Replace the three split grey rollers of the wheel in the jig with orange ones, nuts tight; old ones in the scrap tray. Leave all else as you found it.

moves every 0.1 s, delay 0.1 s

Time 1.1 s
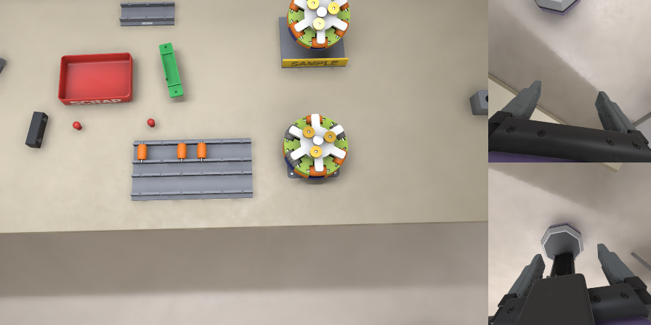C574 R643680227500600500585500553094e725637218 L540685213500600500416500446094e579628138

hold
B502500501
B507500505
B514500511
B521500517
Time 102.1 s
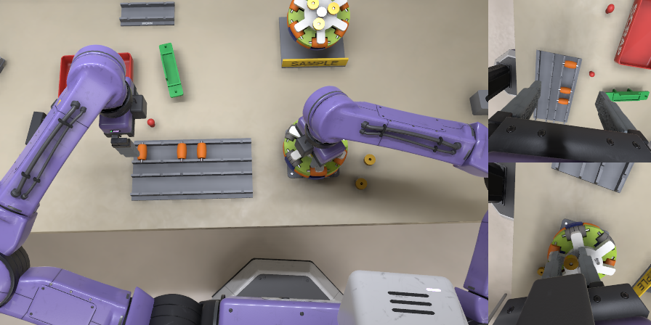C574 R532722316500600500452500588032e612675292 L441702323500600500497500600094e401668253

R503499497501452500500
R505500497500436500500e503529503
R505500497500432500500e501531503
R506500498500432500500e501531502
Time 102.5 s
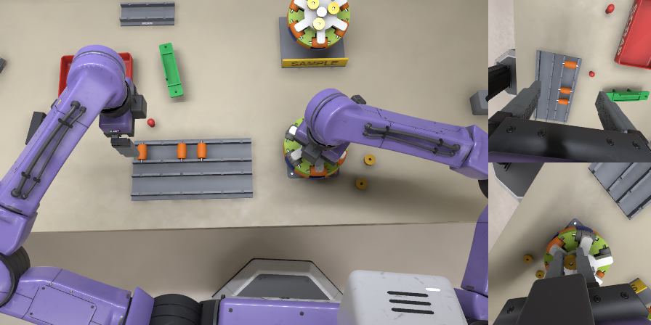C574 R533721315500600500413500550024e613680293 L441702323500600500497500600094e401668253

R506500500500432500500e500529501
R506500501500432500500e499530500
R505500502500436500500e498520500
R503500502500455500500e501511499
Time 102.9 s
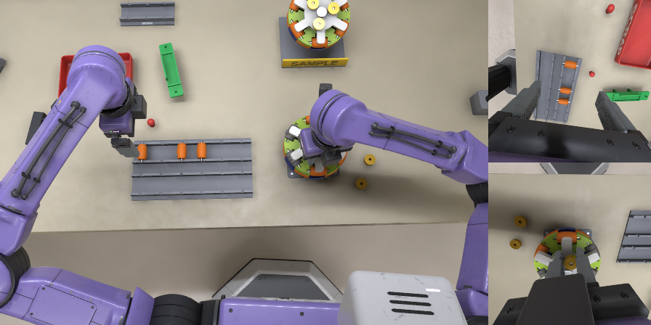C574 R535721315500600500405500469024e612691293 L441702323500600500497500600094e401668253

R501500501500481500514
R498500500500516500508
R496500499500544500500
R495500499500562500500e504473499
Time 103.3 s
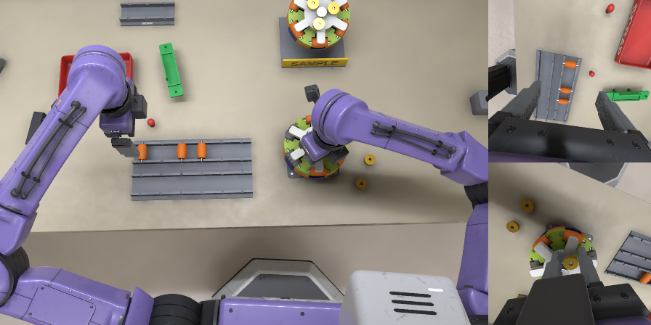C574 R536721315500600500411500455032e612692293 L441702323500600500497500600094e401668253

R495499499500568500500e504473498
R495499500500568500500e500472498
R495499502500568500500e500471497
R495500503500568500500e500472496
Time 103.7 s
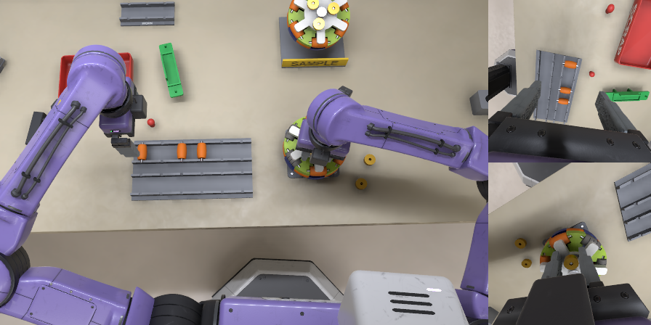C574 R534721315500600500406500534032e613683293 L441702323500600500497500600094e401668253

R496500503500564500500e498474496
R497499503500545500500
R499499501500519500489
R501500499500483500500
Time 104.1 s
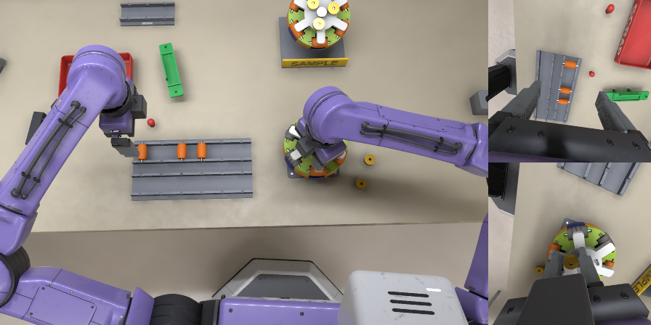C574 R532721316500600500449500586031e612673292 L441702323500600500497500600094e401668253

R503500497500455500500e503520503
R505500496500438500500
R505500497500433501500e502533504
R506500498500431500500e501531503
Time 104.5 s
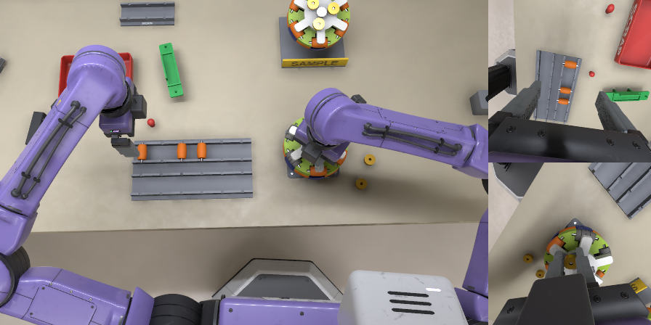C574 R534721315500600500409500541024e613680292 L441702323500600500497500600094e401668253

R506500499500431500500e501531502
R506500501500432500500e499529501
R505500502500436500500e496529501
R503500502500455500500e498521500
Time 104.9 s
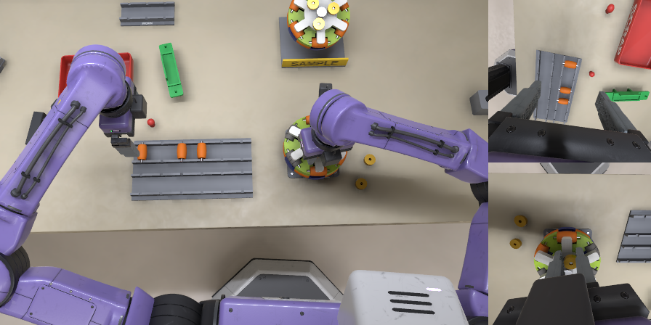C574 R535721315500600500405500469024e613688293 L441702323500600500497500600094e401668253

R501500501500481500508
R498500499500517500500
R496500498500545500500
R495500498500562501500e503473499
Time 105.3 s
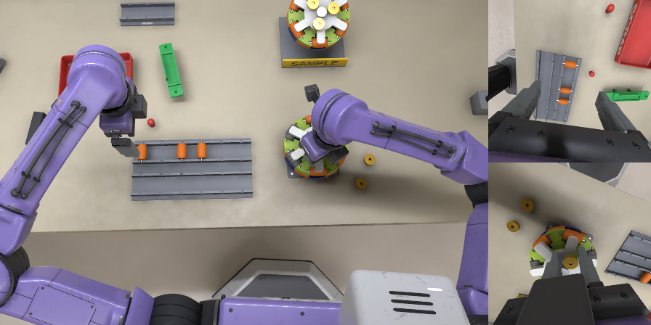C574 R536721315500600500411500455032e612692293 L441702323500600500497500600094e401668253

R495500500500567501500e503473498
R495500501500568501500e500474498
R495499502500568500500e500472497
R495500503500568500500e497472497
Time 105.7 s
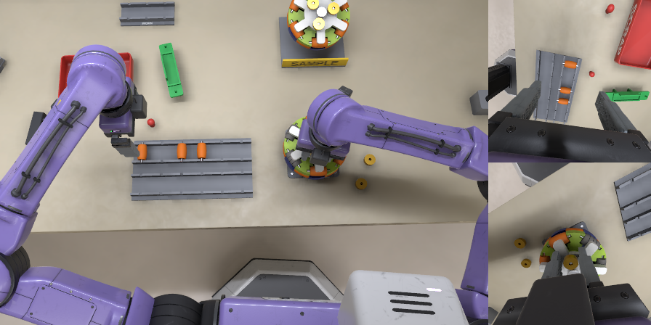C574 R534721315500600500406500534032e613682293 L441702323500600500497500600094e401668253

R496499503500564500500e497473496
R498499503500545500500
R499499501500519501489
R501500499500483500500
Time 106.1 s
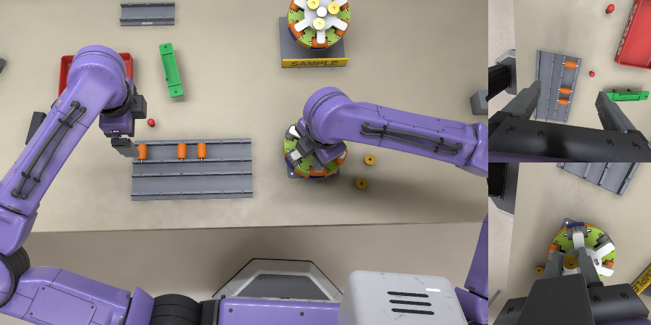C574 R532721316500600500449500586032e612673291 L441702323500600500497500600094e401668253

R503500497500455500500e503519503
R504500496500438500500
R505500497500433500500e502531504
R506500498500431500500e501530503
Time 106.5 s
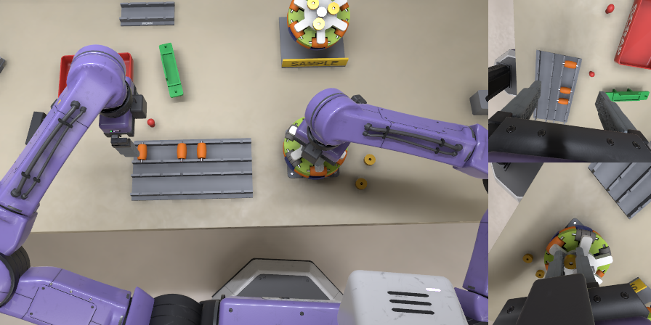C574 R533721315500600500413500550024e613677292 L441702323500600500497500600094e401668253

R506500499500431500500e501531502
R506500501500432500500e499531501
R505500501500436500500e497529501
R503500501500455500500
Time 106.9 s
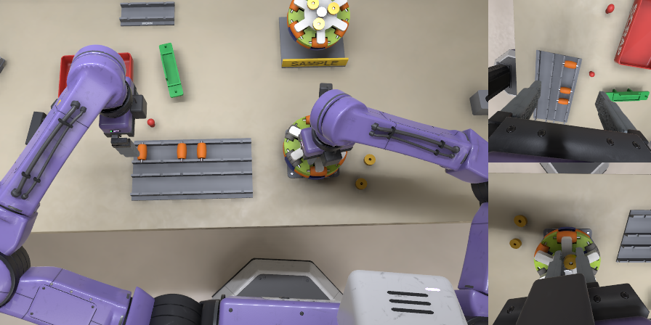C574 R535721315500600500405500469024e613688293 L441702323500600500497500600094e401668253

R501500501500481500508
R498500499500517500500
R496500498500545500500e504482499
R495500499500562500500e503475499
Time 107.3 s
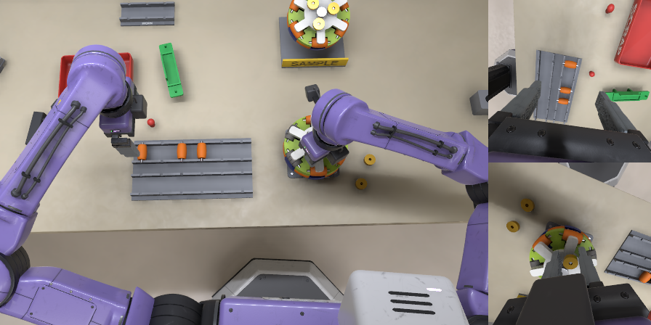C574 R536721315500600500410500455032e613692293 L441702323500600500497500600094e401668253

R495500500500567500500e503472498
R495500501500568500500e500472498
R495500502500568501500e500472497
R495500503500568501500e499471496
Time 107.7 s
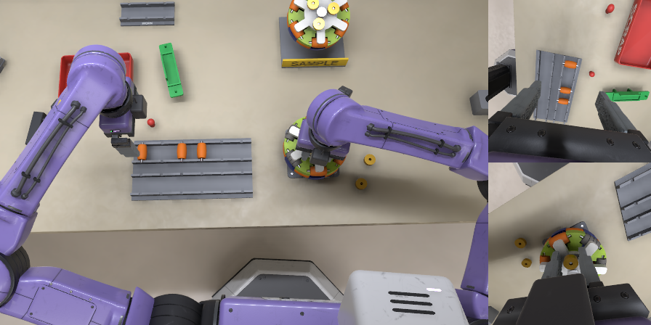C574 R534721315500600500406500534032e613682293 L441702323500600500497500600094e401668253

R496499503500564501500e498473496
R498499502500545500500
R499499501
hold
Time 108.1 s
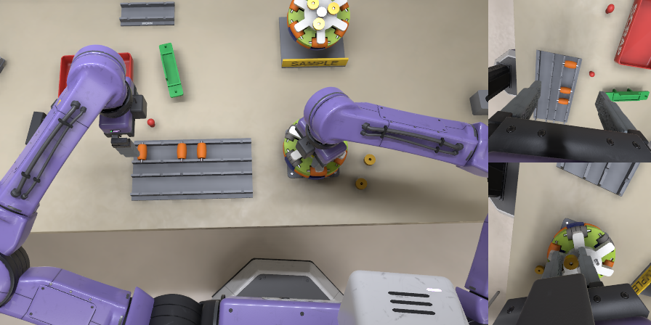C574 R532721316500600500450500586032e613673291 L441702323500600500497500600094e401668253

hold
hold
R501500498500477500489
R503500497500453500500e503520503
